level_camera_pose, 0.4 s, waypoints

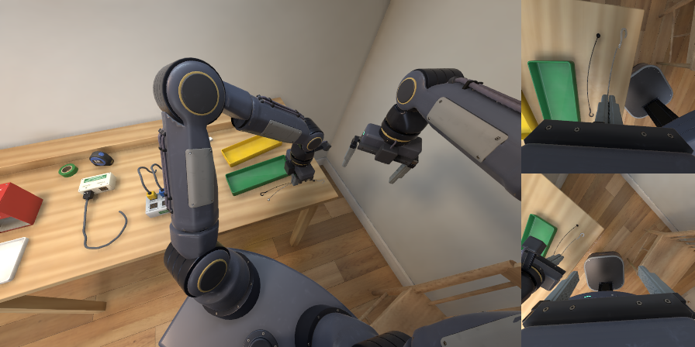R 287 406 310, 0 100 0, 89 0 -46, 110. L 123 575 387, 0 100 0, 33 0 -94, 1. Camera 679, 0 81 59, 100 0 0
R572602328500600500589500454110 L531644347500600500533500406001

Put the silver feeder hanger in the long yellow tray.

L509641380500600500544500410002
